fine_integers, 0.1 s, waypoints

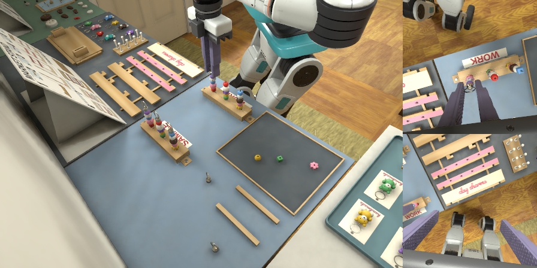R 367 69 262, 0 0 -100, 0 -100 0, 128. L 319 293 102, 0 0 -100, -40 92 0, 23. Base. Camera 423 913 565, -5 -64 -77, -98 18 -8
36673,6887,26169,-31414,12,-22,12800,31888,29283,10174,6433,-30741,-70,2269,0,0,0

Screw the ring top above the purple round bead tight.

36682,6866,26146,-31414,12,-23,12800,31855,29354,10175,6257,-30778,-69,3454,-36,7,3
